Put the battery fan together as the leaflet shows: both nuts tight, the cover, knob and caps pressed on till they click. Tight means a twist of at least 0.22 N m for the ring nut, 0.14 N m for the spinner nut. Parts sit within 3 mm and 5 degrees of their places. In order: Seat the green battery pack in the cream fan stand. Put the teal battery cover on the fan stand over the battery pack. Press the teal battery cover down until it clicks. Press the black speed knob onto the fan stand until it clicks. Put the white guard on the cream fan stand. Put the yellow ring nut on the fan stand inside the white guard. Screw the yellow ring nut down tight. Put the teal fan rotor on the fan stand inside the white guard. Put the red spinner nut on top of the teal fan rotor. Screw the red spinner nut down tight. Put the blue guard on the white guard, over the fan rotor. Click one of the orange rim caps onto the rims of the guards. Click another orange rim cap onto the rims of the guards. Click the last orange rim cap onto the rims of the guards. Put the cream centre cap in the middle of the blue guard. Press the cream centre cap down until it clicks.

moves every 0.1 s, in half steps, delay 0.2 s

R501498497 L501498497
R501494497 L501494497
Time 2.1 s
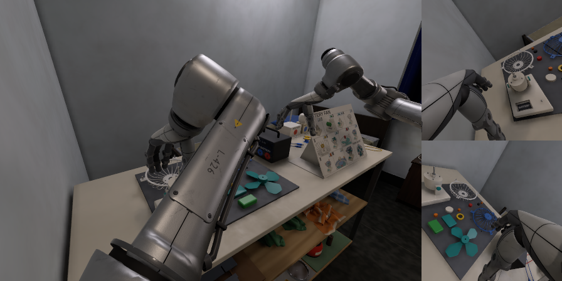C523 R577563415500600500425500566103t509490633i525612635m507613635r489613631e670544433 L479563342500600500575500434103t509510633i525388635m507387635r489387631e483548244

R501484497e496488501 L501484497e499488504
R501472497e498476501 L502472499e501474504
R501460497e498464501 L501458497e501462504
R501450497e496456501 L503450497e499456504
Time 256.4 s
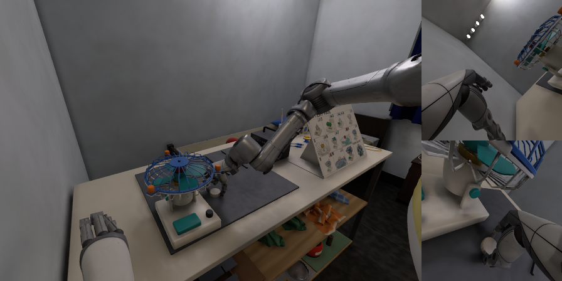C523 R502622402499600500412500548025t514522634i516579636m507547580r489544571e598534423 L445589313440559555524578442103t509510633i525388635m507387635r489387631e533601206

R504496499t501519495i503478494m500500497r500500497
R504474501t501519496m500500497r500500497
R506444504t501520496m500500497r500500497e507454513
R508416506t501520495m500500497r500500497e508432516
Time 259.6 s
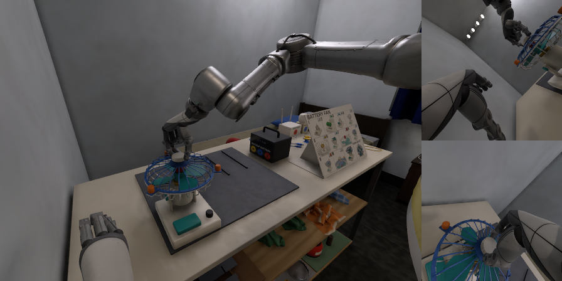C523 R473569377500600500412500548023t514524634i516577635m507548568r489547560e567498417 L445589313440559555524578442103t509510633i525388635m507387635r489387631e533601205

R502506499t500520495
Rt500520495
Rt500520495
Rt500520495
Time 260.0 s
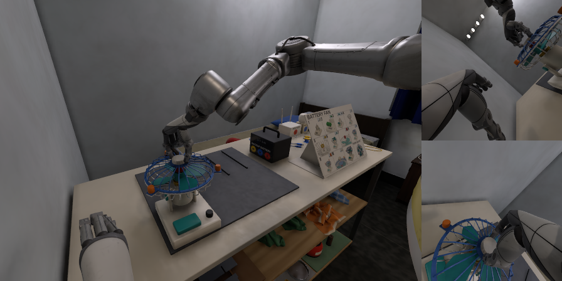C523 R473571377500600500412500548023t514524634i516577635m507548568r489547560e567500417 L445589313440559555524578442103t509510633i525388635m507387635r489387631e533601205

Rt499515497i502485497
Rt500505499i501495499
R503496501t500499500i500501500
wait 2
Rt500499500i500501500
Rt500497500i500503500
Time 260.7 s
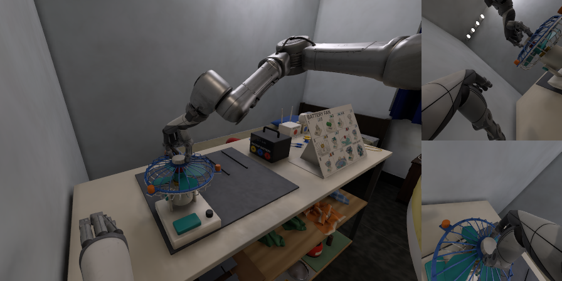C523 R473571377500600500412500548026t514522634i516579635m507548568r489547560e567500417 L445589313440559555524578442103t509510633i525388635m507387635r489387631e533601205

Rt499495500i500505500m500499504r500499503
Rt499497500i500503500m500499506r500499506
Rm500500506r500499506
R501496497m500500507r500499506
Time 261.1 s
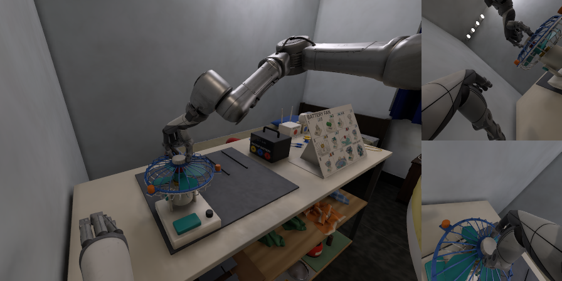C523 R473571377500600500412500548030t513519634i516582635m507548569r489546561e567500417 L445589313440559555524578442103t509510633i525388635m507387635r489387631e533601205

R501486497m500500506r500498504
R502478499t500503500i500499500m500499505r500498504
R503480501t501506500i500495500
R503490501t501509500i500492500m500500501
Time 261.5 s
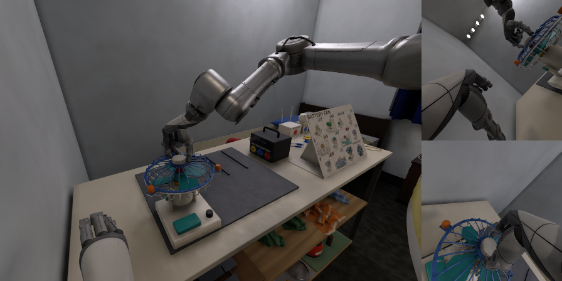C523 R473569377500600500412500548032t513517634i516583635m507547579r489544570e567499417 L445589313440559555524578442103t509510633i525388635m507387635r489387631e533601205

Rt501510500i500490500
Rt502511500i501489500
Rt502510500i501489500
R502498499t500504499i500495499
